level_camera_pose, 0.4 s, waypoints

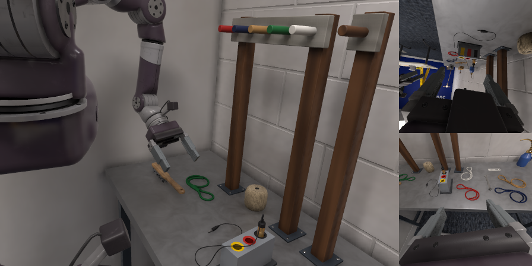R -25 337 276, 69 54 49, 63 -10 -77, 94. L -35 338 733, 55 59 -59, 75 -5 65, 94. Base. Camera 546, 2 32 95, 100 -5 0
R494584319569554549563490423094 L491584433555559441575495565094 B500500500

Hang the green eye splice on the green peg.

R494585319 L491584433555559441575494565094 B502504465
